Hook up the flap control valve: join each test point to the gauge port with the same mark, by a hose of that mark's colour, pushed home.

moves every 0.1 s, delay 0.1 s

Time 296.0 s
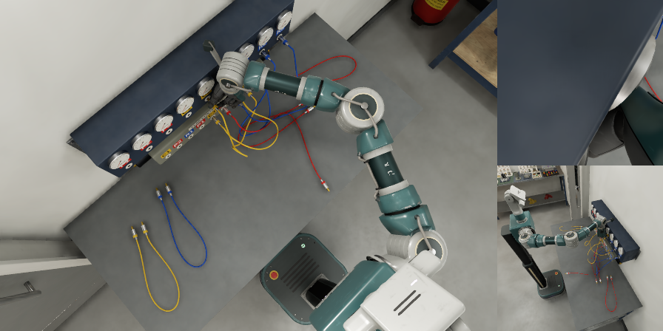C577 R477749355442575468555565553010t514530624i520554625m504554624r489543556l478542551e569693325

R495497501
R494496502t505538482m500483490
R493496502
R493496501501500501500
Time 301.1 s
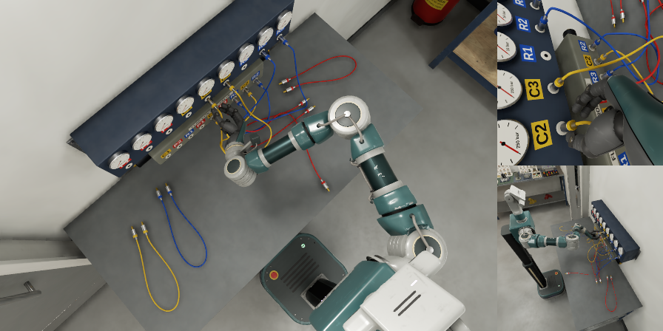C577 R480749349431500572556564553026t515526624i523568625m506567625r491540566l479539559e567702324

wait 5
Rr500501500
hold
hold
Rt501513500i498491500m498490501
hold
Ri498491500m498489500
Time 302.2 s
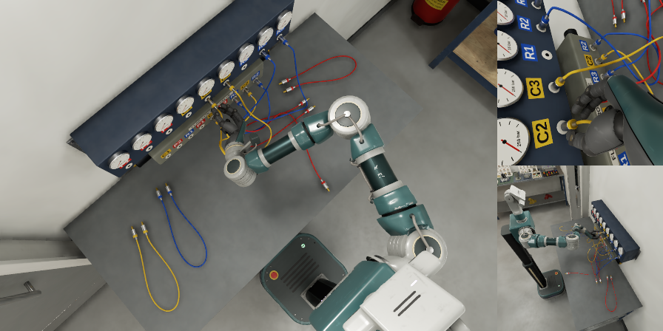C577 R480749349431500572556564553016t515532625i522563626m505563626r490541566l479540559e566702324

Ri499493500
hold
hold
hold
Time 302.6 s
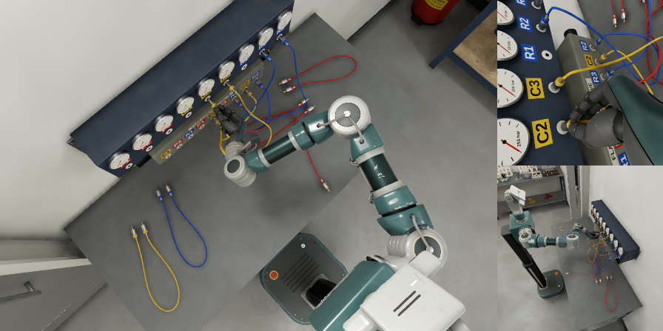C577 R480749349431500572556564553001t516539624i521555626m504555625r490541566l479540559e566702324

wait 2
R500499500
R499499502
R497498504
R496498504m501499500
R495498504t499500500m501498500
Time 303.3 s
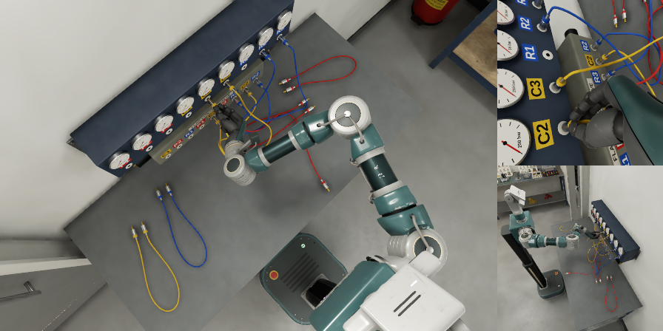C577 R480749350431500572556564553001t516539624i521554626m504555625r490541566l479540559e566702324

R494498506
R493498507t498502500m501501502
R491498509t498504499m500504503
R489497511t498507498m500507505
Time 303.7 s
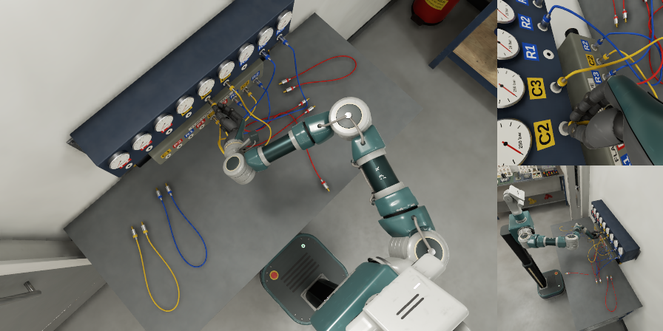C577 R480749351431501572556564553002t516536625i521554626m505552623r490541566l479540559e566702324

R488496513t498510497m499509506
R487496514
R486497515
R487497515t497504498m499505504
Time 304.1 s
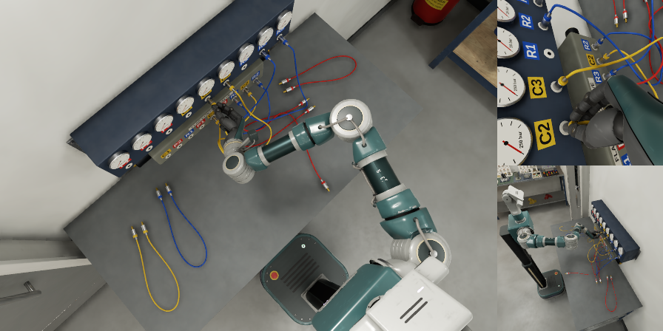C577 R479748351430502572556564553001t516537625i521554626m504552623r490541566l479540559e566702324

R489498513t497504498m499505505
R494496506t497505498m500504505
R498497500t497507498m500504505
R499498498t498508498m501505505
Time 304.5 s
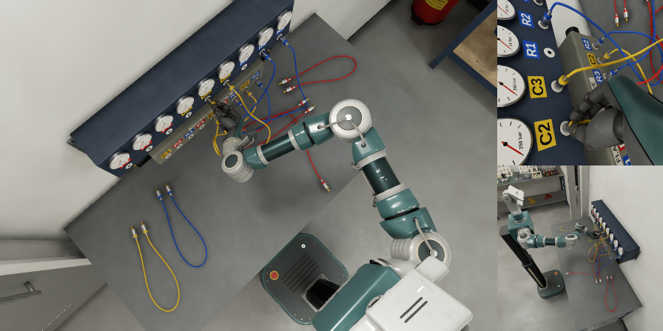C577 R479749352430502572556564553001t515538624i521554626m504552623r490541566l479540559e565703324

R501498496t498509498m501506505
hold
hold
R500499499t498498499i500499499m499499497
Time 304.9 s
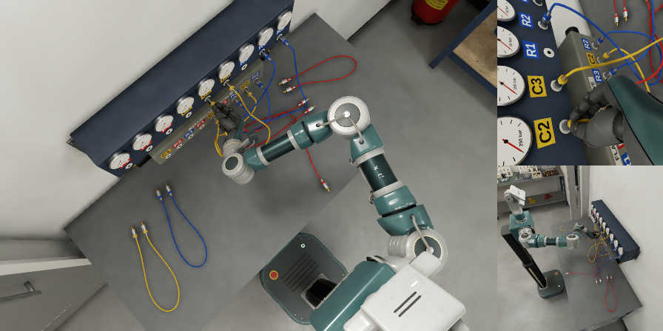C577 R479748350430501572556564553000t514541624i521555626m505555627r490541566l479540559e566702324

Rt498497500i500498499m498499497
Rt498496499m498499496
Rm499498497
Rt500500499i500501500m500499499
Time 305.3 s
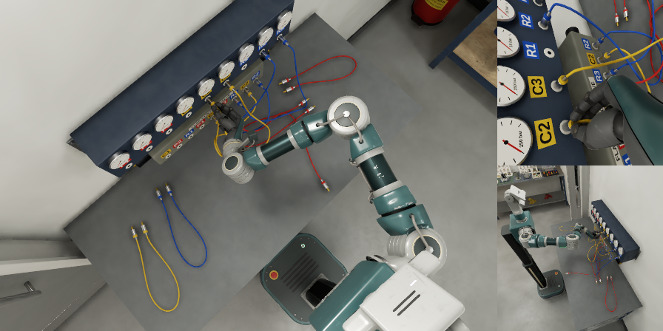C577 R479748351431501572556564553001t512538624i521553625m503555624r490541566l479540559e566702324

R501498497t500502500m501500501
R501499497m501500503e498496500
Rm502500503e498496499
Rm502500503
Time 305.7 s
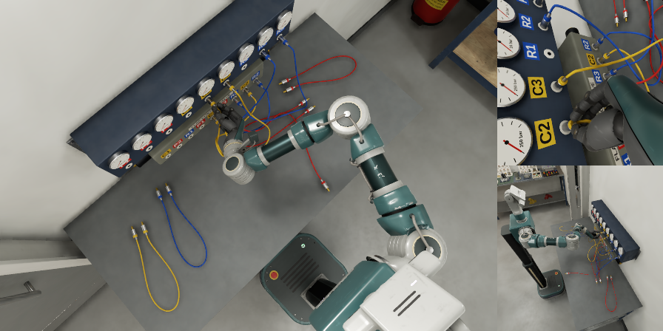C577 R479748350431500572556564553001t512539624i521554625m503554624r490541566l479540559e566702324

Rm502500502
hold
Rt503493501i503507501m501507498r500499500
Rt503488501i503512501m501514497
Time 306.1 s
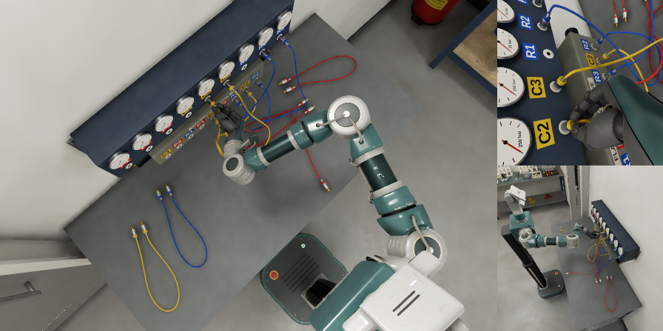C577 R479749350431501572556564553001t512539624i521555625m506556628r490541566l479540559e566701324

Rm501514496
Rm500507499
Rm500500501
hold
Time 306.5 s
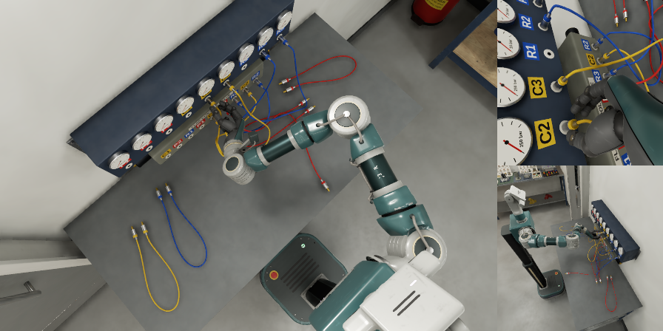C577 R479748350431500572556564553025t515528625i524566626m506569624r490540566l479540559e566701324

R502498497
R506496494m500499500
R514491488
R523484480e512484504
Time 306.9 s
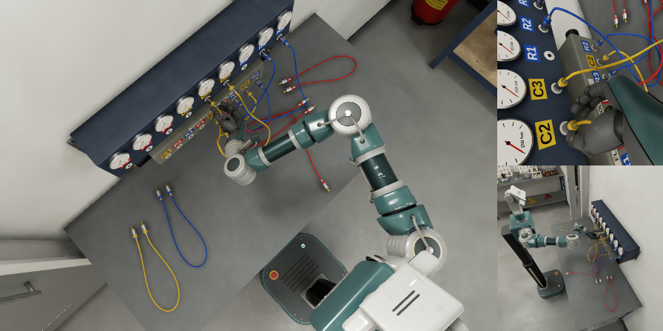C577 R482747349431500572556564553024t515527625i524566626m506567625r490540566l479540559e568700325

R527477475e512475503
R526471472e510472501
R520472472e505471498
R514475476e502475497
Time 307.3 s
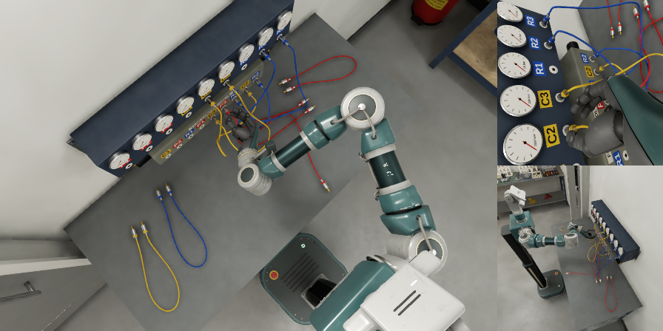C577 R491738340430500572555564553024t515527625i524566626m506567625r490540566l479540559e572692326

R508483484e500484497
R503492492
hold
hold
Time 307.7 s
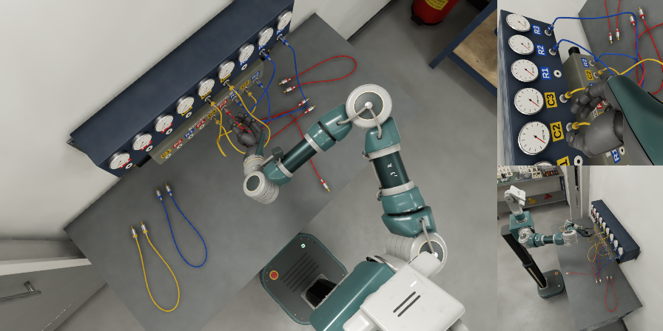C577 R494733335431501572556564553024t515527625i524566626m506567625r490540566l479540559e572685325

R500499498
hold
R499499498
hold
hold
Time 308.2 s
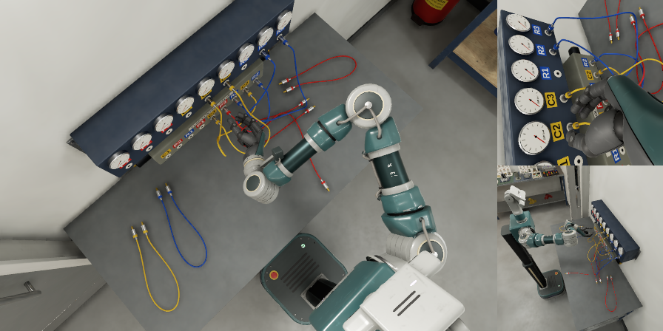C577 R494733335431500572556564553024t515527625i524566626m506567625r490540566l479540559e572685325

hold
hold
B500495500
B500487500
B500476500
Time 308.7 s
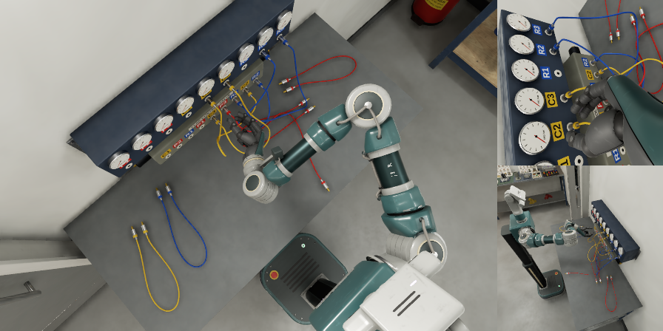C577 R494733335431500572556564553024t515527625i524566626m506567625r490540566l479540559e572685325

B500466500
B500458500
B500452500
B500449500
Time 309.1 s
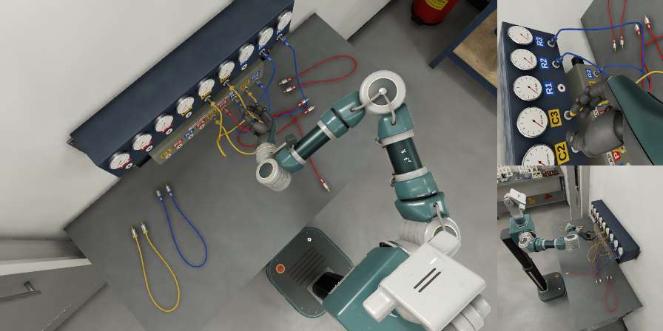C577 R504733345431500572556564553024t515527625i524566626m506567625r490540566l479540559e581685333

B500448500
B500449500
B500451500
B500455501
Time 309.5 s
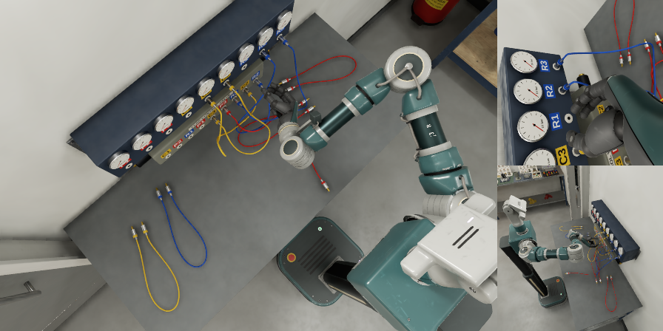C577 R520733360431500572556564553024t515527625i524566626m506567625r490540566l479540559e596685348

B500461501
B500469500
B500479500
B500489500
